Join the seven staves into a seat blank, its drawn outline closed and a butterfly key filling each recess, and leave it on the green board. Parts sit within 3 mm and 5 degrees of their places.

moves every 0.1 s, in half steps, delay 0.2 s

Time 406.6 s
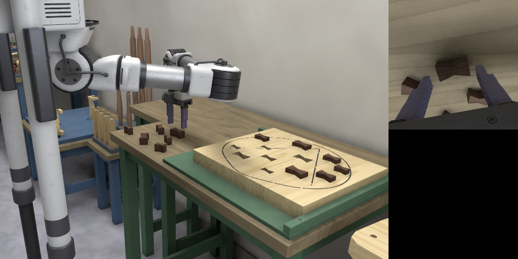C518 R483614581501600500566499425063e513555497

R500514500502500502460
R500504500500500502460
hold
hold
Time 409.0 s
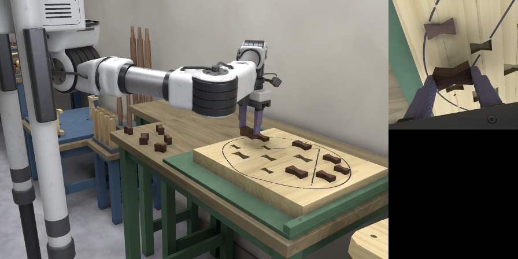C518 R541599526500600499561499421049e506548445

R584500420
R579500425
R565500438500502498500
R551502451
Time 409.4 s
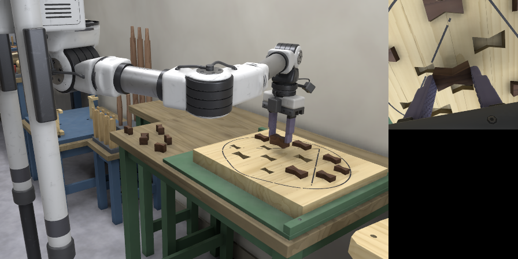C518 R562599507500600499560499420049e503546439

R533510471500502498500
R516514487
R505510497
hold
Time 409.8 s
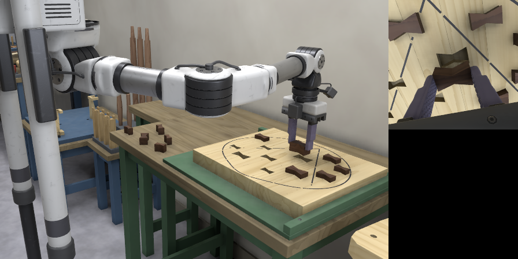C518 R570600500501600499559499419049e503546439

hold
R505508507
R512514510
R512516510
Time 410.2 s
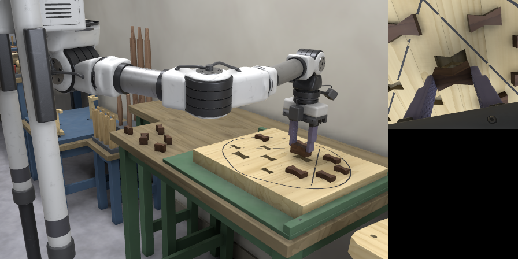C518 R570601499501600499558499419049e503547439

R507514507
R504514501500500500500
R502514500
R500518500
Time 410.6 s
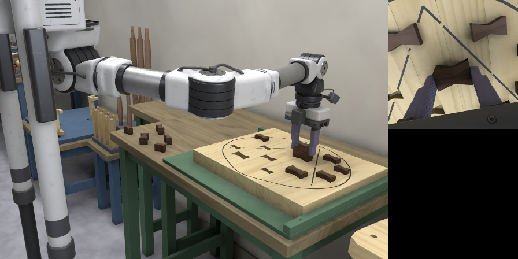C518 R572605501501600499559499419049e505548442

R500520500
R500514500
hold
hold
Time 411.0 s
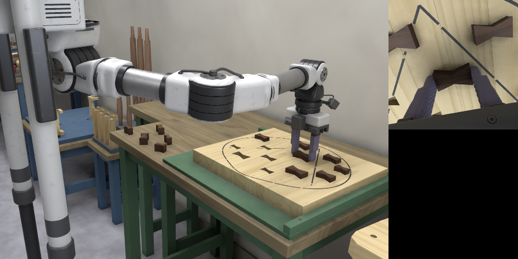C518 R572608501501600499559499419049e504550442

R500502500500500502510
R500502500500500502508
hold
hold
R500492500
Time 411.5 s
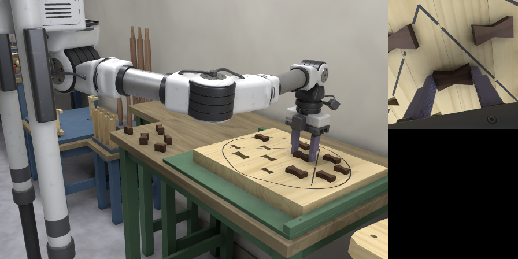C518 R572608501500600499559500419059e505550442

R500480500
R481472508500498498500
R449470522500494498500
R420478536500488500500e485504474
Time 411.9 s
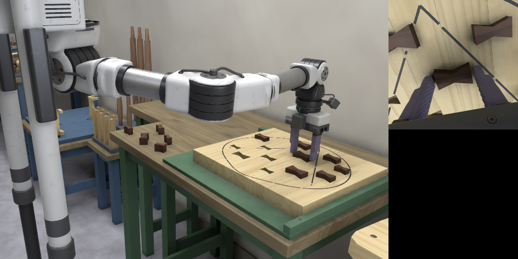C518 R572607501500600499559499419057e505549442

R397490547500486502500
R386500551500486502496
R384500552500484500500
R383500550500484502495
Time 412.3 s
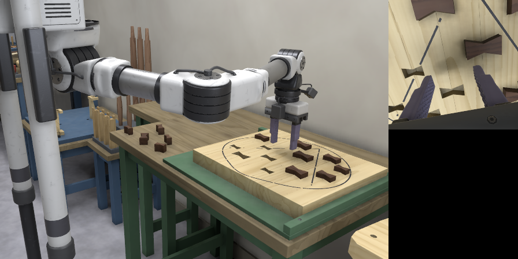C518 R557602508501600499564499424057e502549437

R382502552500484502500
R382502552500486502500
R382502552500486502500e513508522
R382502552500484502497e516514531
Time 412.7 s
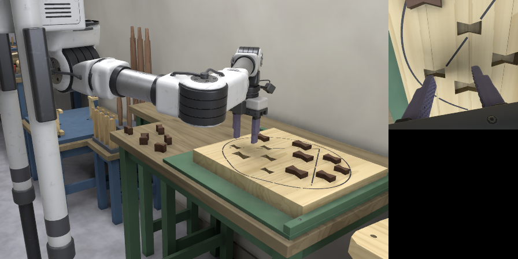C518 R531602519502600500573499432052e500550435

R384500552500484502500
R384500554500484502500
R384502554500484502500
R388502551500486502500
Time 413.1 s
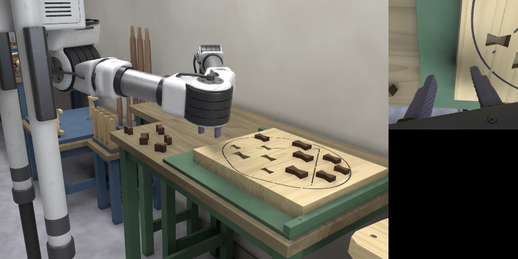C518 R506602531501600500580499440049e504551441

R391502548498486500500
R406512541498488500497e527512586
R431530530500490502500
R459538518
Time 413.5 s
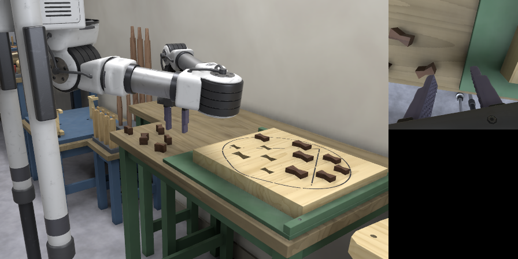C518 R481602542501600500587499450049e511551457

R481532508
R494520501
R500508500
hold
